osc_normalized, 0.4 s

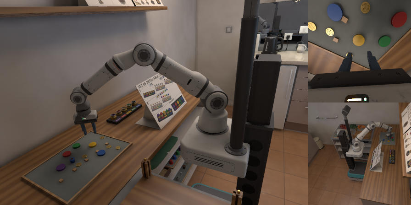R 635 304 86, 7 -11 -99, 81 59 -1, 41. Base. Camera -134 900 625, 47 -79 -40, -87 -48 -8

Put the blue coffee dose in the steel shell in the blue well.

[-0.083, 0.569, -0.008, 0.093, 0.063, 0.035, 0.26, 0.000, 0.000, 0.000]
